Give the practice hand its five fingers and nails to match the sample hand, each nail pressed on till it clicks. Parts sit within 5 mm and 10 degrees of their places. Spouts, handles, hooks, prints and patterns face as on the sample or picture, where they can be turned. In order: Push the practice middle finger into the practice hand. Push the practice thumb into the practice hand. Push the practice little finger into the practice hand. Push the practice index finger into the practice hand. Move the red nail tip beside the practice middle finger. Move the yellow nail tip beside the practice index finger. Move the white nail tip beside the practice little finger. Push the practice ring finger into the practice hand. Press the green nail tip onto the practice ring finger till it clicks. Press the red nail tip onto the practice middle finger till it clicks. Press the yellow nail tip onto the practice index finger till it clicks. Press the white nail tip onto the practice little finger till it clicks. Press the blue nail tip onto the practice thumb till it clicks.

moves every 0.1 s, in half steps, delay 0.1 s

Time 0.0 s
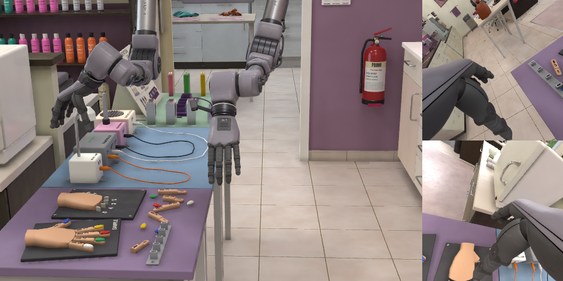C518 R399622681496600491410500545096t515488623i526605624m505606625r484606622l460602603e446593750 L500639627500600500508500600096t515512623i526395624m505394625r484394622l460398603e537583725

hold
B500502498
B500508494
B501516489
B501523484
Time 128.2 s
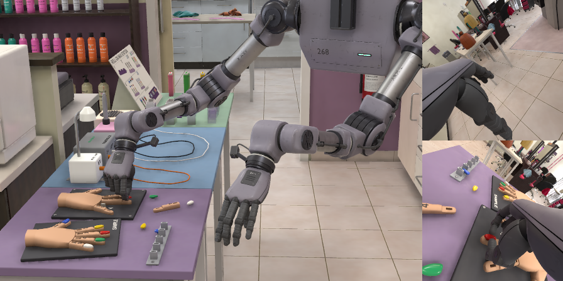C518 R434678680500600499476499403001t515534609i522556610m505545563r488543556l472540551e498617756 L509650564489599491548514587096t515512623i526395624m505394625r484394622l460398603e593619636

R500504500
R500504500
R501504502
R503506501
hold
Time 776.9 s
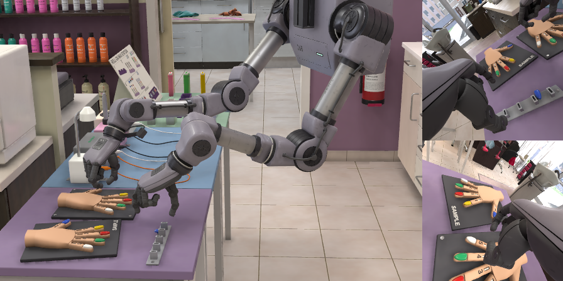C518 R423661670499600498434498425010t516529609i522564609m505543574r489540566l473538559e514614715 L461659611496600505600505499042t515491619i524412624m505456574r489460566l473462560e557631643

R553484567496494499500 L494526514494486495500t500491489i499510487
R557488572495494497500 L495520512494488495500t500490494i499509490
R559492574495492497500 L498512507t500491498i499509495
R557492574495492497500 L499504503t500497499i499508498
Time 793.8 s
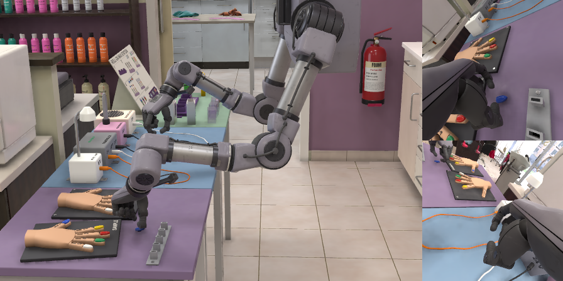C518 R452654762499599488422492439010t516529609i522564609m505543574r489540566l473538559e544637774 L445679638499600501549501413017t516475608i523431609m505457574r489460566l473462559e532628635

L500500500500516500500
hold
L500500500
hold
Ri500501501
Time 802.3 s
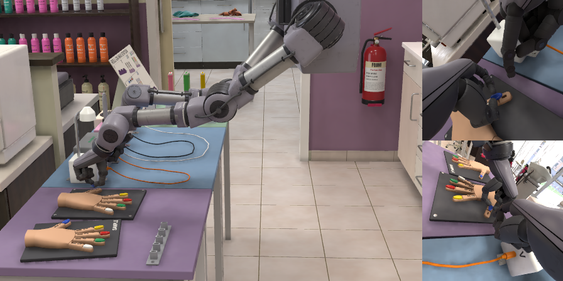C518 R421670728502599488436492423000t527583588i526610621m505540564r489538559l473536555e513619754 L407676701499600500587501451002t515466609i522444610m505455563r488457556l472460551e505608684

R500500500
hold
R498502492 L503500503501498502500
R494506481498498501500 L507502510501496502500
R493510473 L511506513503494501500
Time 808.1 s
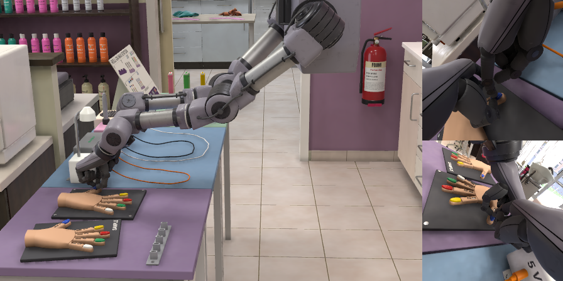C518 R417675719501599488437491423000t527583588i526610621m505540564r489538559l473536555e508613750 L407678703499600502589502454002t515466609i522444610m505455563r488457556l472460551e506609685

hold
R502502499
hold
hold
hold
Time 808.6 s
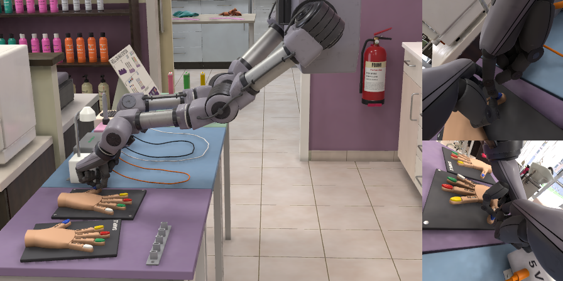C518 R417675719501599488437491423000t527583588i526610621m505540564r489538559l473536555e508613750 L407678703499600502589502454002t515466609i522444610m505455563r488457556l472460551e506609685

hold
hold
R504502499
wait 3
R501502497501498497500
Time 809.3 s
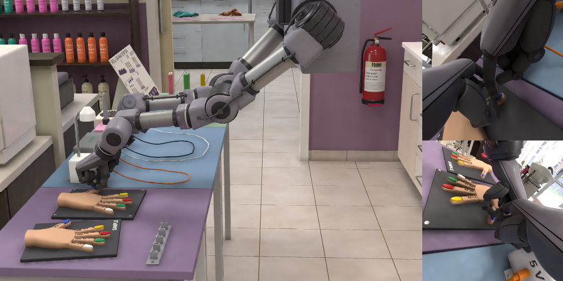C518 R418676719501599488437491423000t527583588i526610621m505540564r489538559l473536555e509613750 L407678703499600502589502454002t515467609i522444610m505455563r488457556l472460551e506609685

R501504497503498497500 L503504501
R501506497503500497500
R504506499503500497500 L503504501
L503504501
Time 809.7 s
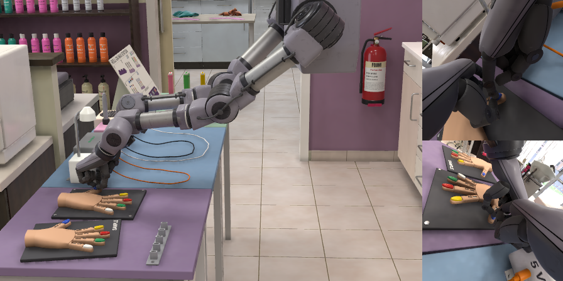C518 R418676719503599490437494423000t527583588i526610621m505540564r489538559l473536555e508612750 L407679703498600502589502454002t515467609i522445610m505455563r488457556l472460551e506609685

R502504499502498499500
hold
R504504499
hold
hold
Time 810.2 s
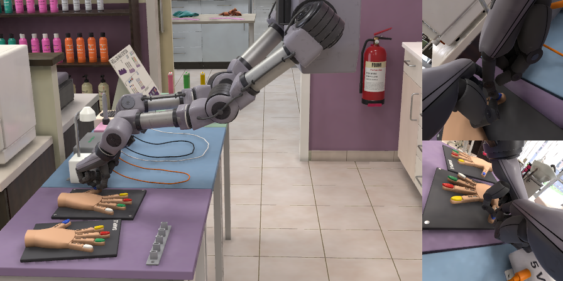C518 R418676719502599490437494423000t527583588i526610621m505540564r489538559l473536555e508612750 L407679703498600502589502454002t515467609i522445610m505455563r488457556l472460551e506609685

L503504501
R504506499503498497500 L505506503
hold
R504506501505498496500 L505508503t503488494i499510494
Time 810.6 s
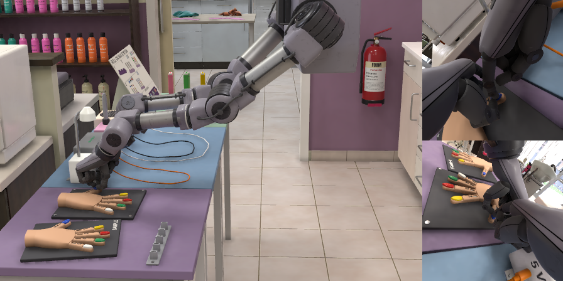C518 R417676719503599490437494422000t527583588i526610621m505540564r489538559l473536555e507612750 L407679703498600502589502454002t515467609i522445610m505455563r488457556l472460551e506610685

hold
R504508501 L507508502
R504508501503500497500 Lt504486493i499511494
Lt504485493
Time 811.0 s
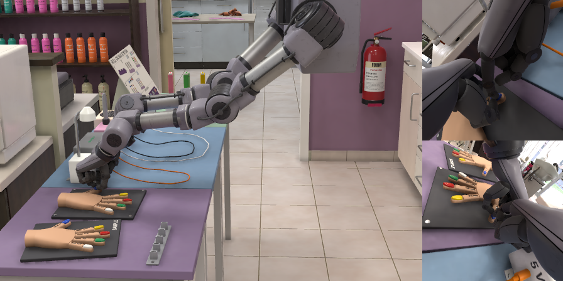C518 R417676719504600491437496422000t527583588i527611621m505540564r489538559l473536555e507611750 L407679703498600502589503454002t515467609i522445609m505455563r488457556l472460551e506610685

Li499512493
hold
R506508500
L505508503
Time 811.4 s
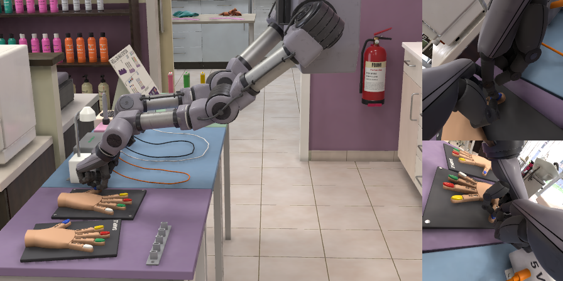C518 R417676719504600491437496422000t527583588i527611621m505540564r489538559l473536555e507611750 L407679703498600502589503454002t515467609i522445609m505455563r488457556l472460551e506610685

R506510500505500496500
R507510502507498496500 Lt504486493i499511494
R507512502507498496500 L506508505
R507514502
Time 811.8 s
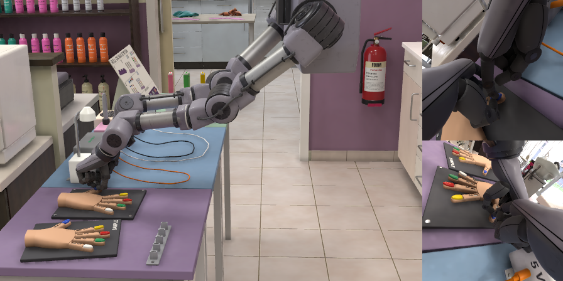C518 R418676719505600493438497422000t527583588i527612620m505540564r489538559l473536555e506610750 L407679703498600502589502454002t515467609i522445609m505455563r488457556l472460551e506609685

R509514501507500496500
R509514501
hold
hold
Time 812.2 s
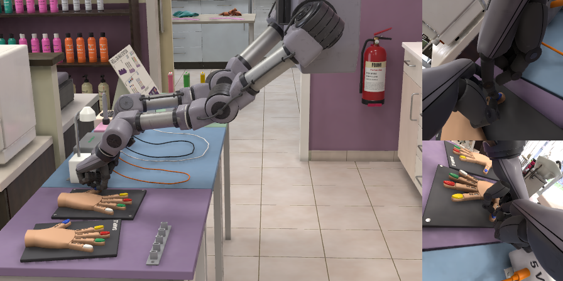C518 R418677719505600494437498422000t527583588i527612620m505540564r489538559l473536555e506610750 L408680703498600502589502454002t515467609i522445610m505455563r488457556l472460551e506609685

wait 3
Lt503487494i499510494
hold
Lt504488494
R506508498501500497500
R504504499498500501500 L503504501
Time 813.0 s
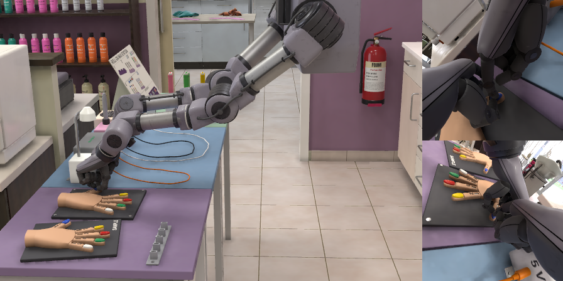C518 R418677719505600493437498422000t527583588i527612620m505540564r489538559l473536555e506610750 L408680703498600502589502454002t515467609i522444610m505455563r488457556l472460551e506609685

R504500499495500504500 L501502502
R502498499494500506500 L500502500
R501490502493500504500 L499500498
R502482506
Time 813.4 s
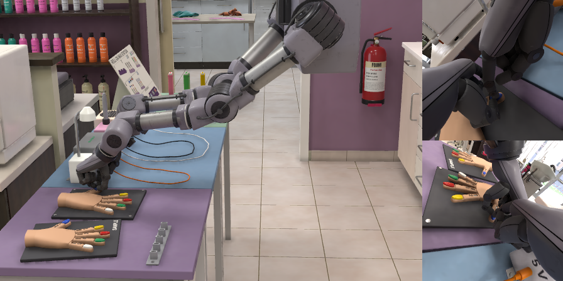C518 R418676719501599488437492423000t527583588i526609621m505540564r489538559l473536555e509613750 L408680703499600502589502454002t515467609i522444610m505455563r488457556l472460551e506609685

R502486506 Lt504487493
R501494504
hold
hold
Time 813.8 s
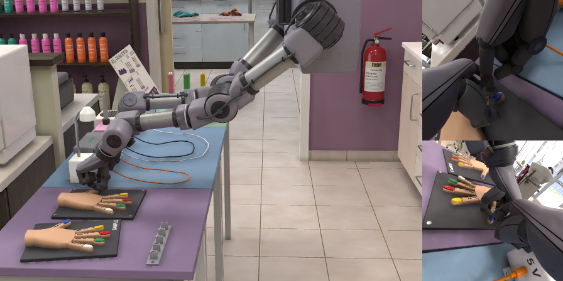C518 R418674720501599488437492423000t527583588i526610621m505540564r489538559l473536555e509614751 L407680703499600502589502454002t515467609i522444610m505455563r488457556l472460551e505609685

L500502500
hold
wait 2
R498500501
hold
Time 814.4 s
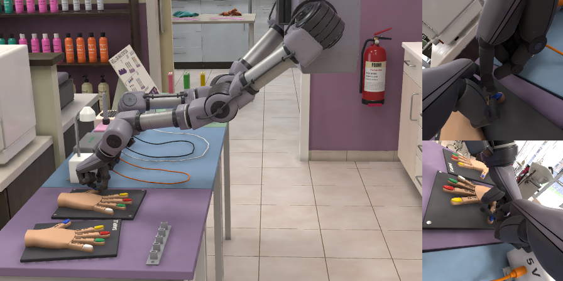C518 R418674720502599488437492423000t527583588i526610621m505540564r489538559l473536555e509614751 L407680703499600502589502454002t515467609i522444610m505455563r488457556l472460551e505609685

hold
hold
Lt502491496i499507496
Lt501497499i500502499
Lt500501500i500499500
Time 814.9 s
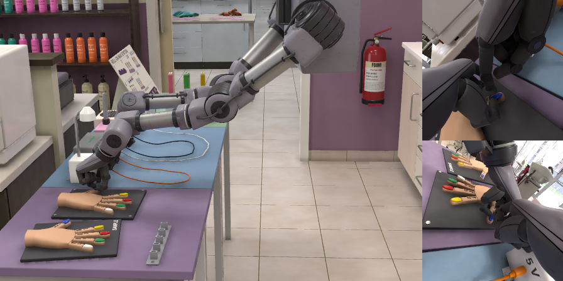C518 R418674720501599488437492423000t527583588i526610621m505540564r489538559l473536555e509614751 L407680703499600502589502454002t515467609i522444610m505455563r488457556l472460551e505609685

hold
Lt500502500i500499500
L500500500t500502500i500498500
Lt500505500i500496500
Lt500507501i501493500m500501504r500501503l500501503
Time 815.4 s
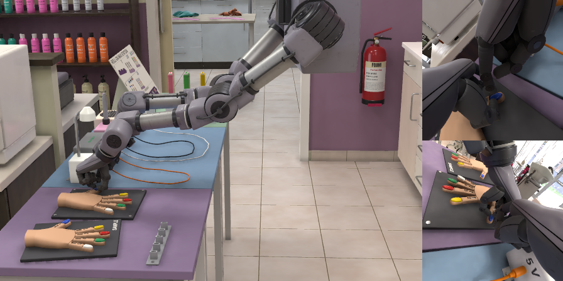C518 R418674720501599488437492423000t527583588i526610621m505540564r489538559l473536555e509614751 L407680703499600502589502454005t515468608i522442610m505455563r488457556l472460551e505609685

Lt500505500m500501506r500501505l500501504
Lt500502500m500500506r500501505l500501504
Lt500498500m500500506r500501505l500501504
Lt500497500m500500505r500501505l500501504
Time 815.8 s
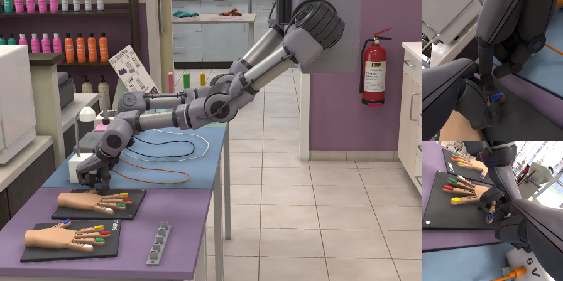C518 R418674720501599488437492423000t527583588i526610621m505540564r489538559l473536555e509614751 L407680703499600502589502454013t515474609i522436610m505456569r488458561l473461555e505609685

Lm500500504r500501504l500501503
hold
hold
R505490515 L500490500m500500501l500500501
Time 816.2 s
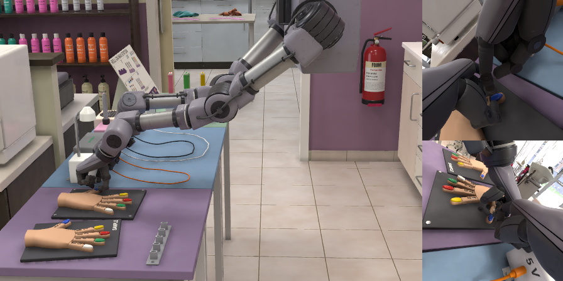C518 R418674720501599488437492423000t527583588i526610621m505540564r489538559l473536555e509614751 L407680703499600502589502454010t515471609i522436610m505456574r489460566l473462559e505609685

R510480532 L500478500
R518474545 L497468499
R526472548500502500500 L496462495499498498500
R540470554500508500500 L502454479
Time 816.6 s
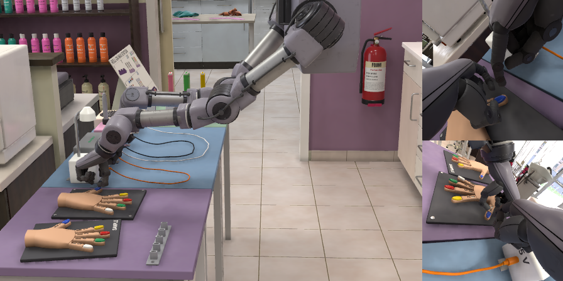C518 R421669728501599488437491423000t527583588i526610621m505540564r489538559l473536555e515620754 L407674703499600502589502454010t516471609i522436610m505456574r489460566l473462560e507610686

R556470558500510500500 L513452462500496500500
R565472559500512500500 L533466439500490500500
R566474561499512498500 L546476420497486499500
R563474560499512498500 L550480413497486499500
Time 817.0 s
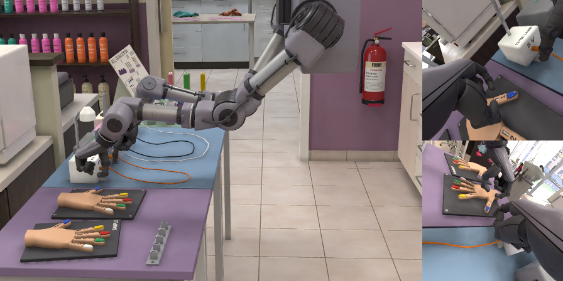C518 R433663740499599488431491428000t527583588i526610621m505540564r489538559l473536555e528630758 L412666693499600502591502459010t516471609i522436610m505456574r489460566l473462560e515619683

R564470562499512498500 L549478409500486500500
R563472560499512498500 L549482411499486498500
R560474556501510497500 L550480413499486498500
R548478546502508499500 L550480413500486500500
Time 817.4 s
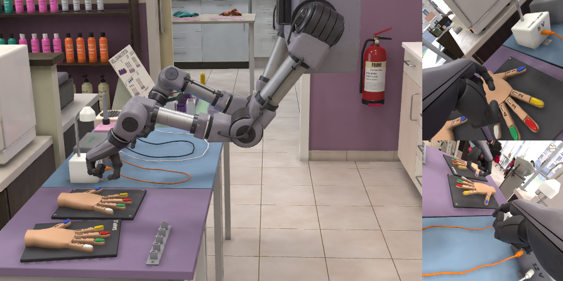C518 R447656753498599488424491435000t527583588i526610621m505540564r489538559l473536555e541636766 L422661673499600501595501469010t516471609i522436610m505456574r489460566l473462560e525628673

R533484531500506500500 L549480411500486500500
R518492515 L550480413499486498500
L544480421499486498500
L533486439499490498500
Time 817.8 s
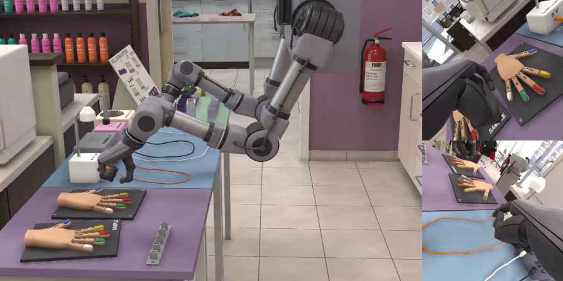C518 R453653759498599488422491438000t527583588i526610621m505540564r489538559l473536555e545638770 L434656654499600501598501480010t516471609i522436610m505456574r489460566l473462560e533633660

L525490459499494498500
L512496479
L503498495500498500500
hold
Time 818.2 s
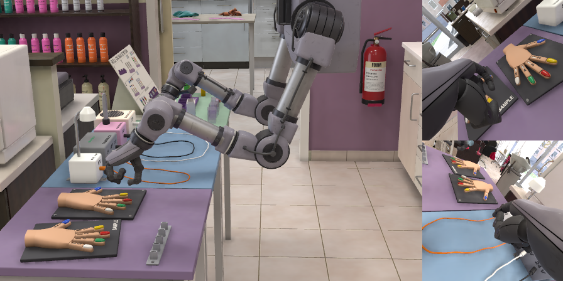C518 R453653759498599488422491438000t527583588i526610621m505540564r489538559l473536555e545638770 L438654647499600500599501484010t516471609i522436610m505456574r489460566l473462560e536634654

hold
hold
hold
hold
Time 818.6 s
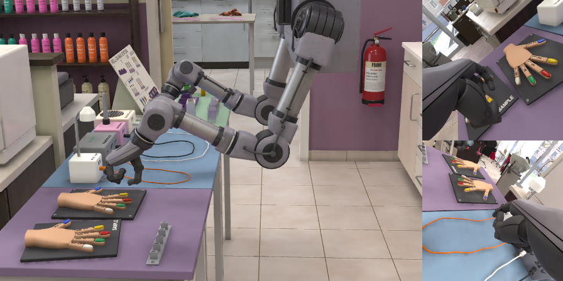C518 R453653759498599488422491438000t527583588i526610621m505540564r489538559l473536555e545638770 L438654647499600500599501484010t516471609i522436610m505456574r489460566l473462560e536634655

hold
hold
hold
hold
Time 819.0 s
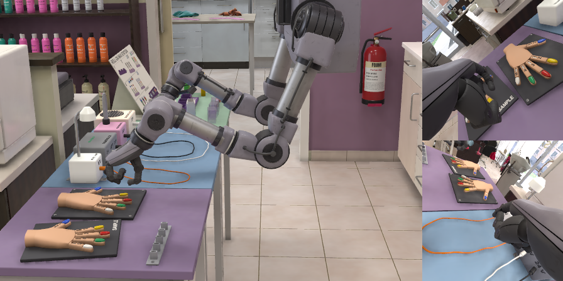C518 R453653759498599488422491438000t527583588i526610621m505540564r489538559l473536555e545638770 L438654647499600500599501484010t516471609i522436610m505456574r489460566l473462560e536634655

hold
hold
hold
hold
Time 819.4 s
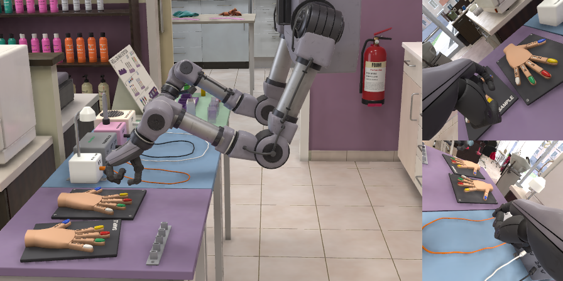C518 R453653759498599488422491438000t527583588i526610621m505540564r489538559l473536555e545638770 L438654647499600500599501484010t516471609i522436610m505456574r489460566l473462560e536634655

done
